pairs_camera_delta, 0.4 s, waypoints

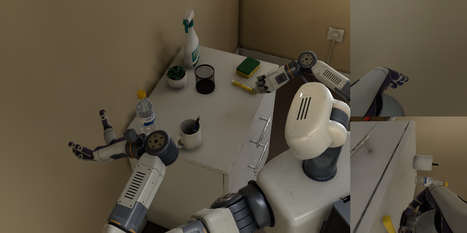R 334 -119 1770, -57 6 82, -64 58 -50, 12, tips 15 27 124, 15 66 126, 6 44 73, -10 40 65, -21 39 58. L -231 36 1167, -62 -59 51, 68 -74 -2, 96, tips 15 12 123, 21 -106 124, 4 -106 125, -13 -107 122, -28 -104 102. Base. Camera 1360, -9 -64 -76

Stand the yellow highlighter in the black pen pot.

R: position x=-10 y=+0 z=+22 rotation rx=-0.3 ry=-1.5 rz=-1.7 grip=+7 thumb thumb_x=+0 thumb_y=-4 thumb_z=+0 index index_x=+0 index_y=+5 index_z=-1 middle middle_x=+0 middle_y=+0 middle_z=+0 ring ring_x=+0 ring_y=+0 ring_z=+1 little little_x=+0 little_y=+0 little_z=+1 | L: position x=+0 y=+0 z=+0
